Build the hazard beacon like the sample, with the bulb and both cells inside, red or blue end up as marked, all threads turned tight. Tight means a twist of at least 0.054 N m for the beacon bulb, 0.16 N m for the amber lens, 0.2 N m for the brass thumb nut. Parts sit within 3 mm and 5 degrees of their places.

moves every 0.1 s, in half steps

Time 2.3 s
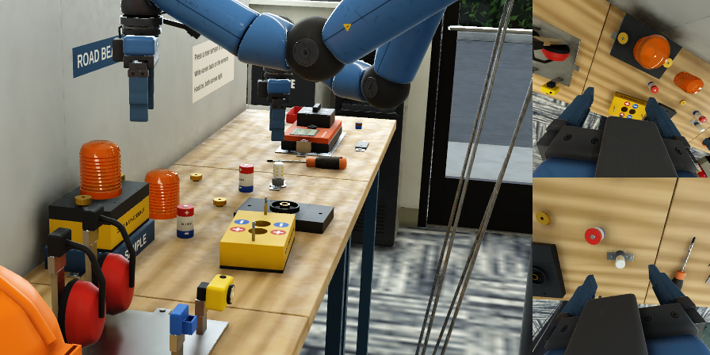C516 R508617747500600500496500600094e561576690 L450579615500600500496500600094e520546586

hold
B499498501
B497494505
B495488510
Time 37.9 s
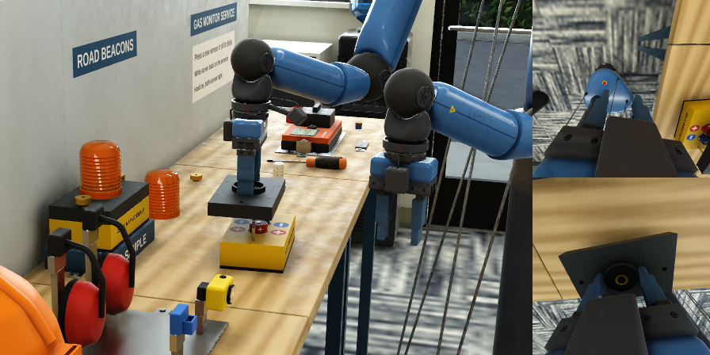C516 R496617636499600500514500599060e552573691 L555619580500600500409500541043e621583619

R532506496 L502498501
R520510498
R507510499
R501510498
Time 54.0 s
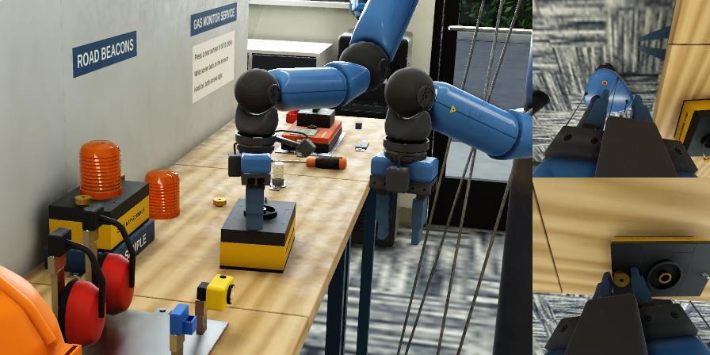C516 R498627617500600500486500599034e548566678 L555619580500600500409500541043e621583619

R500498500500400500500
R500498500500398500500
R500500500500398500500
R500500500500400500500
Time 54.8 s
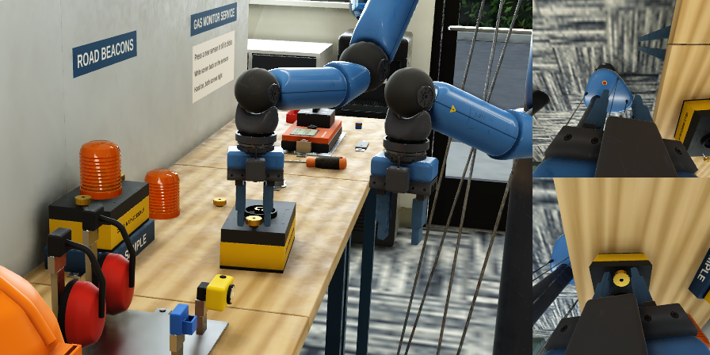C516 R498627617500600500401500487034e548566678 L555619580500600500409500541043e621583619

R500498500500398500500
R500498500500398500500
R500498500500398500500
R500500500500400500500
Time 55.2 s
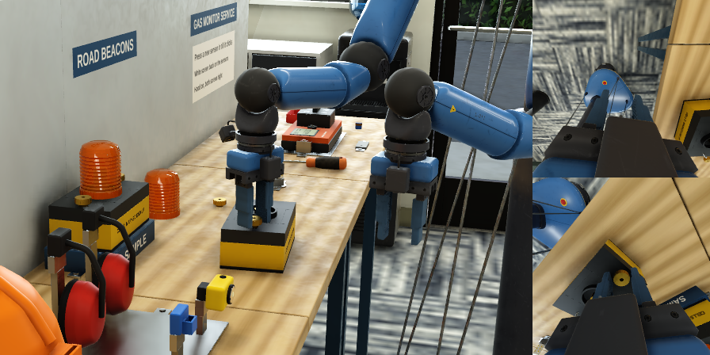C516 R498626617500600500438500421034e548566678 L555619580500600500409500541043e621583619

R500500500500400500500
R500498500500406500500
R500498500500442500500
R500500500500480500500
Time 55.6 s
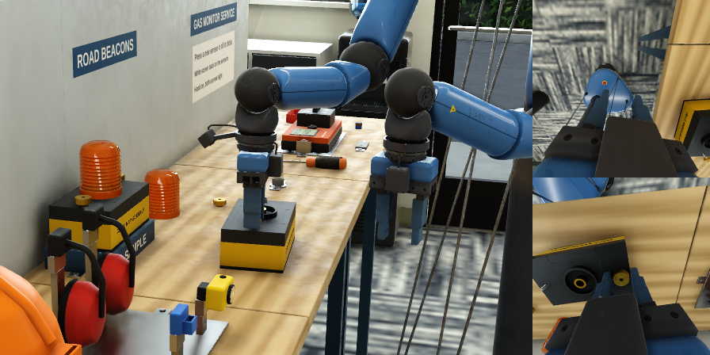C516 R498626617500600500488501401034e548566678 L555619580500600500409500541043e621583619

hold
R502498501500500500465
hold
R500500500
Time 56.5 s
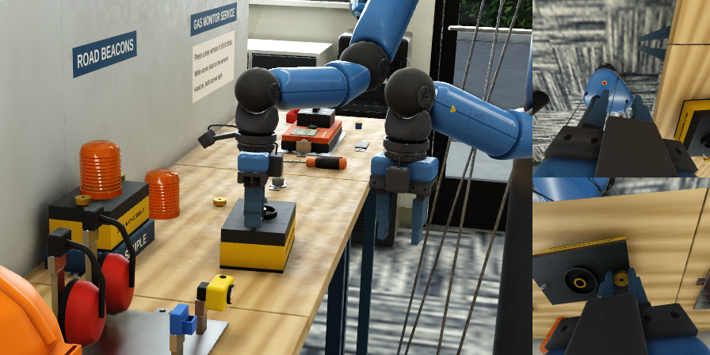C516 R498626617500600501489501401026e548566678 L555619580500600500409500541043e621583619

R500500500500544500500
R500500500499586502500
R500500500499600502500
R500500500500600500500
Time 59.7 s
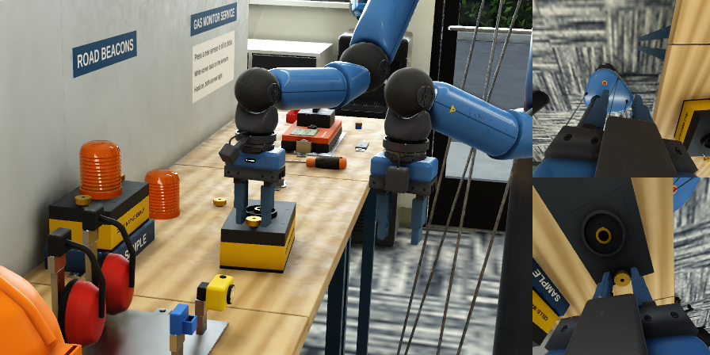C516 R498627617500600500595500469034e548566679 L555619580500600500409500541043e621583619

R500500500500402500500
R500500500500400500500
R500500500500398500500
R500500500500398500500
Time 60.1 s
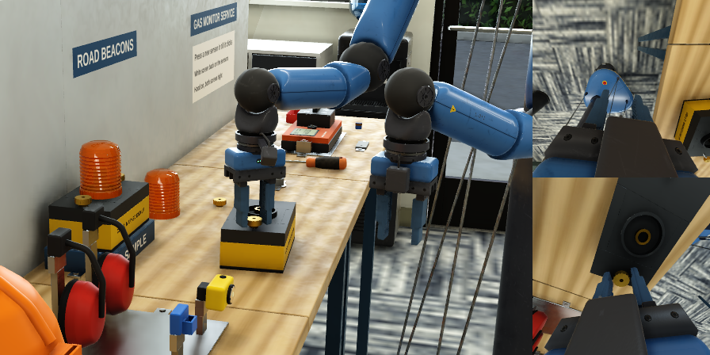C516 R498627617500600500585500552034e548566679 L555619580500600500409500541043e621583619

R501498498500398500500
R501498498500400500500
R500500500500400500500
R500500500500398500500
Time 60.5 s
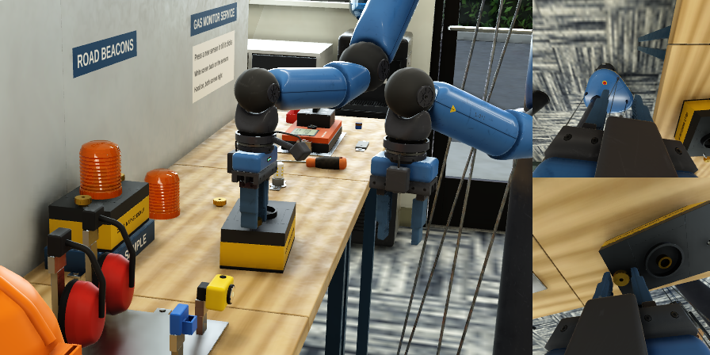C516 R498627617500600500525500597034e548566679 L555619580500600500409500541043e621583619

R500500500500398500500
R500500500500398500500
R500498500500398500500
R500498500500398500500
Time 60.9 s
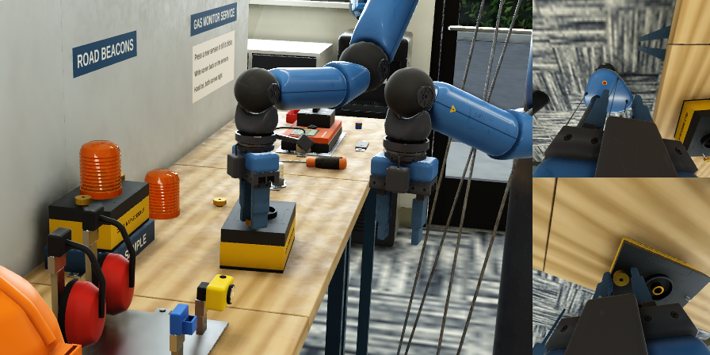C516 R498627617500600500449500586034e548566678 L555619580500600500409500541043e621583619

R500500500500398500500
R500500500500398500500
R500500500500400500500
R500498500500400500500
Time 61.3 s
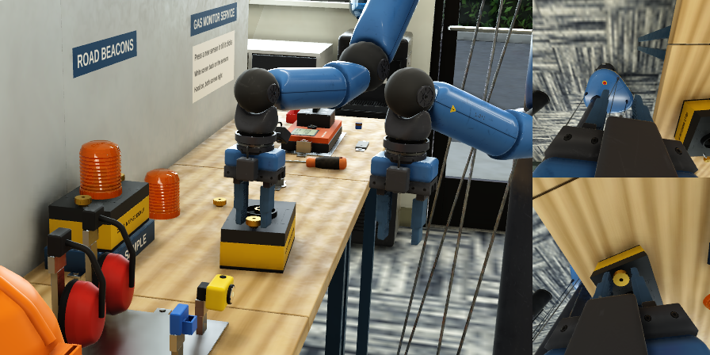C516 R498627617500600500404500526034e548566678 L555619580500600500409500541043e621583619

R500498500500398500500
R500500500500398500500
R500500500500398500500
R500500500500398500500
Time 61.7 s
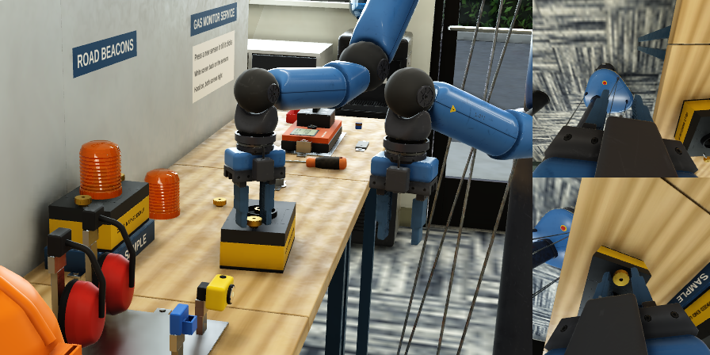C516 R498627617500600500413500450034e548566678 L555619580500600500409500541043e621583619

R500498500500400500500
R502498501500398500500
R500500500500398500500
R500500500500406500500
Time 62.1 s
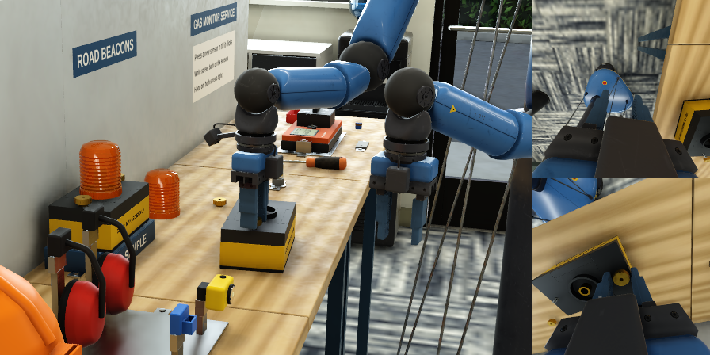C516 R498627617500600501472501404034e548566678 L555619580500600500409500541043e621583619

R500500500500442500500
R500500500500480500500
hold
R500498500500500500465
hold
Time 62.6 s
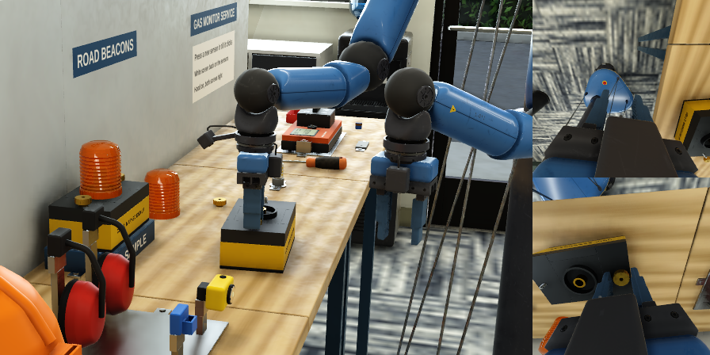C516 R498627617500600501489501401034e548566678 L555619580500600500409500541043e621583619

hold
hold
hold
hold
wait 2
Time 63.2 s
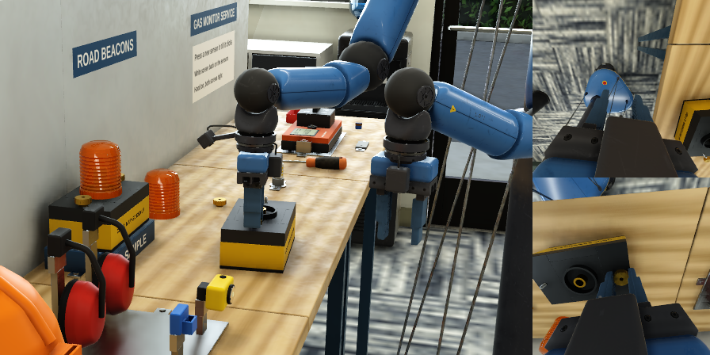C516 R498627617500600501489501401026e548566678 L555619580500600500409500541043e621583619

R500500500497544501500
R500500500499588502500
R500500500500600500500
R500500500500600500500
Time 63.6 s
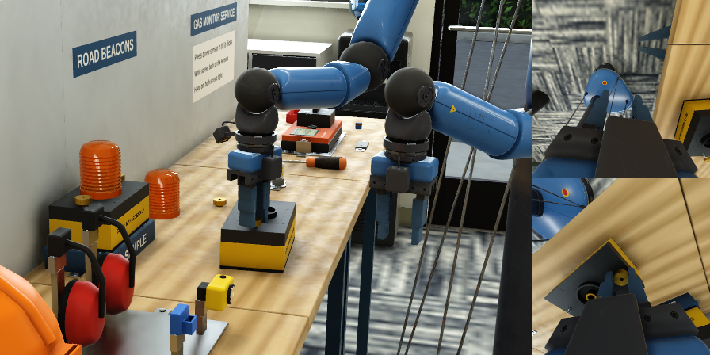C516 R498627617500600500434500425026e548566678 L555619580500600500409500541043e621583619

R500500500500602500500
R500500500500602500500
R500500500500602500500
R500500500500602500500
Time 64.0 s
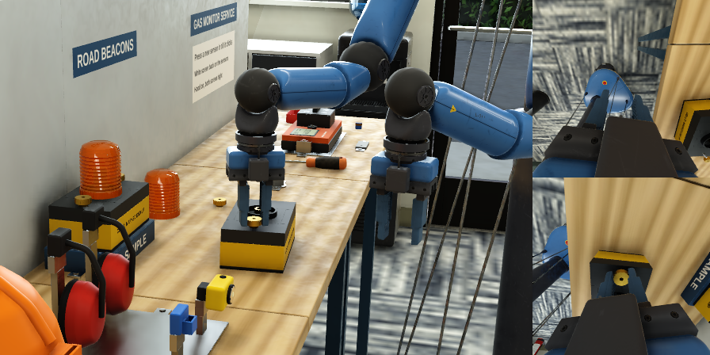C516 R498627617500600500400500493026e548566678 L555619580500600500409500541043e621583619

R498500499500602500500
R498500499500602500500
R498500499500602500500
R498500499500602500500
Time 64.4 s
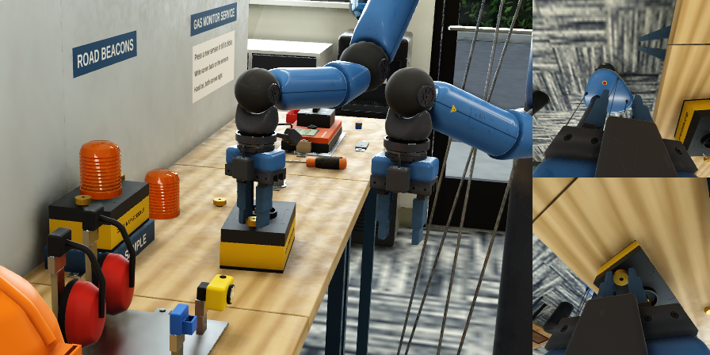C516 R498627617500600500424500565026e548566678 L555619580500600500409500541043e621583619

R497500501500602500500
R497500501499602502500
R497500501499602502500
R497500501500602500500
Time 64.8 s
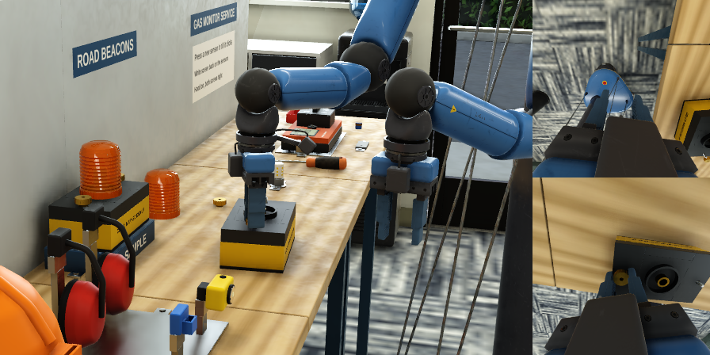C516 R498627617500600500492500600026e548566679 L555619580500600500409500541043e621583619

R497500501500602500500
R497500501500600500500
R497500501500602500500
R497500501500602500500
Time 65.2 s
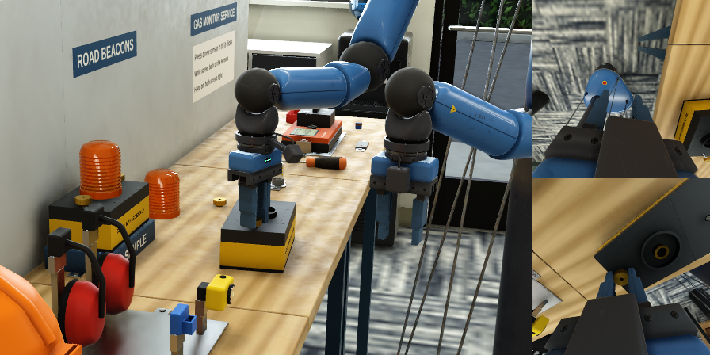C516 R498627617500600500556500583026e548566678 L555619580500600500409500541043e621583619

R498500504500602500500
R498500504500602500500
R498500504502602501500
R498500504502602501500
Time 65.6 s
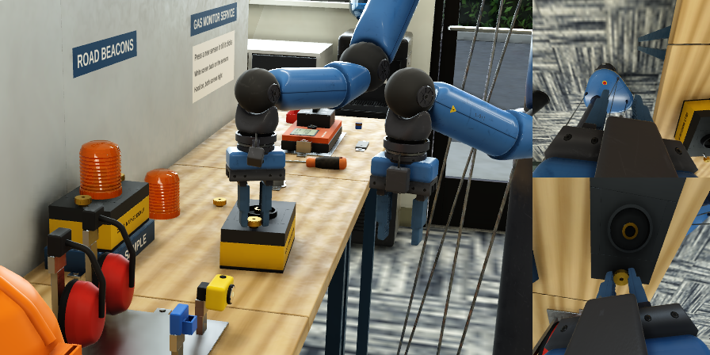C516 R498627616500600500600500510026e548566679 L555619580500600500409500541043e621583619

R499500502500602500500
R499500502500594500510
R499500502500558500509
R499500502500520500500
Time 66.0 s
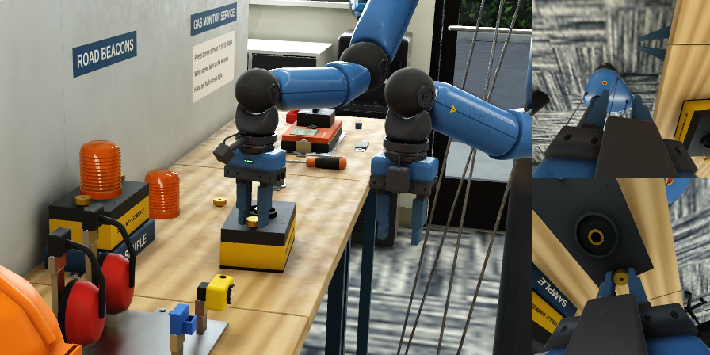C516 R498627616500600500590500456026e548566679 L555619580500600500409500541043e621583619

hold
hold
hold
R502500501500494500500
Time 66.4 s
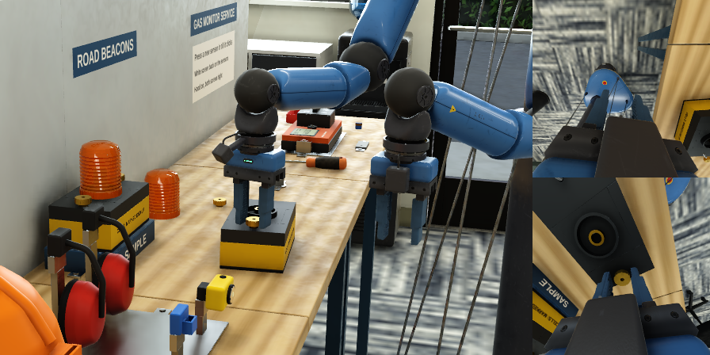C516 R497627617500600500590500456035e548566679 L555619580500600500409500541043e621583619

R502498501500458500500
R500498500500418500500
R500500500500400500500
R500500500500398500500
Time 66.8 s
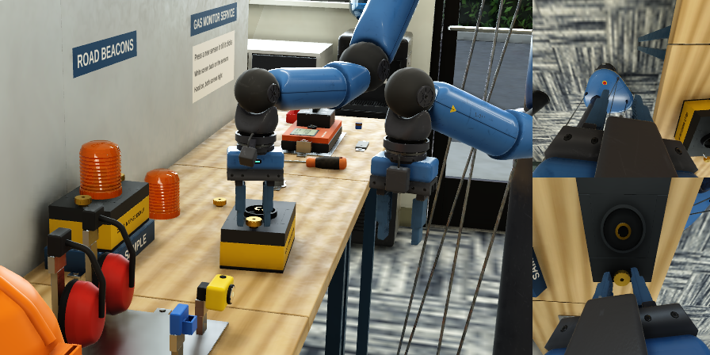C516 R498627617500600500600500506035e548566679 L555619580500600500409500541043e621583619

R500500500500398500500
R500500500500400500500
R500498500500398500500
R500498500500398500500
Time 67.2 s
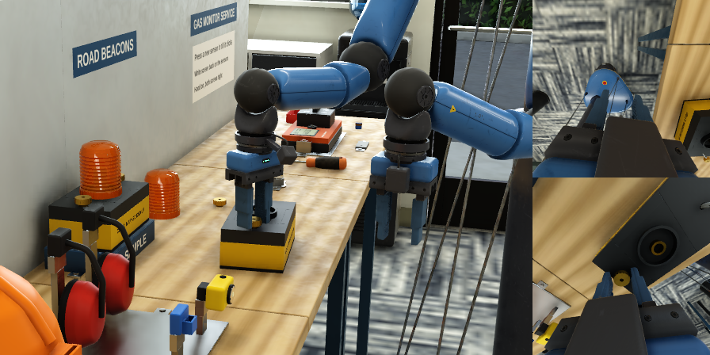C516 R498627617500600500559500581035e548566679 L555619580500600500409500541043e621583619

R500500500500398500500
R502500501500398500500
R500498500500398500500
R500500500500400500500
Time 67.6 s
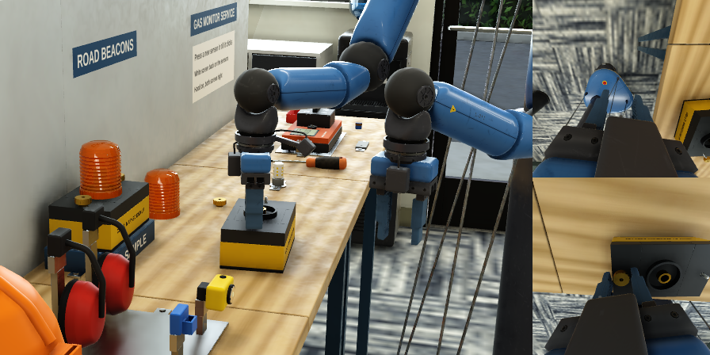C516 R498627617500600500495500600035e548566679 L555619580500600500409500541043e621583619

R500500500500400500500
R502500501500398500500
R500498500500398500500
R500498500500398500500
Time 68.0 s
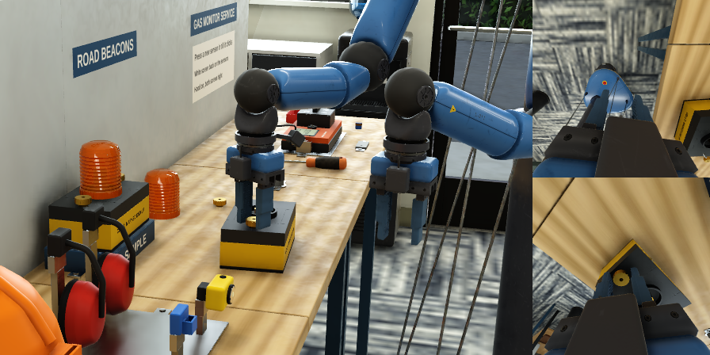C516 R498627617500600500427500568035e548566678 L555619580500600500409500541043e621583619

R500500500500398500500
R500500500500398500500
R500500500500400500500
R500498500500400500500
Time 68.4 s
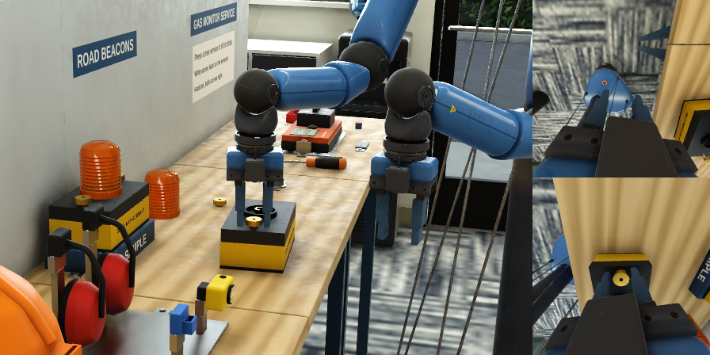C516 R498627617500600500401500488035e548566678 L555619580500600500409500541043e621583619

R500498500499398502500
R500498500499398502500
R502500501500398500500
R502500501500398500500
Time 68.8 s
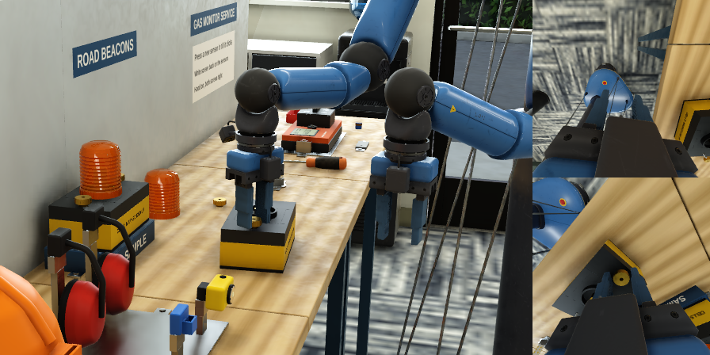C516 R498627617500600500431500428035e548566679 L555619580500600500409500541043e621583619

R499500502500398500500
R499500502500406500500
R500500500500442500500
hold
